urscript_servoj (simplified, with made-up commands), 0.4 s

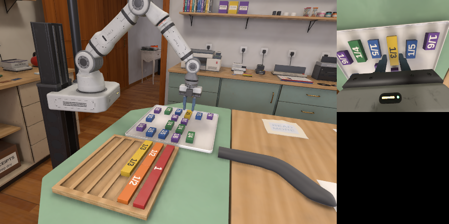R joints 8 40 99 0 41 95, 609 -73 913, -1 0 -100, 98 -21 -1, 34. Torso joints 544. Base. Camera 547 -1098 1295, -4 93 -37, 100 6 6
servoj([0.1320, 0.7054, 1.7346, -0.0051, 0.7107, 1.6557])
rq_move(177)
set_torso([0.544])
set_base([0.000, 0.000, 0.0000])

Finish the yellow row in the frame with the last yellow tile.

servoj([0.1257, 0.7205, 1.7311, 0.0012, 0.6981, 1.6576])
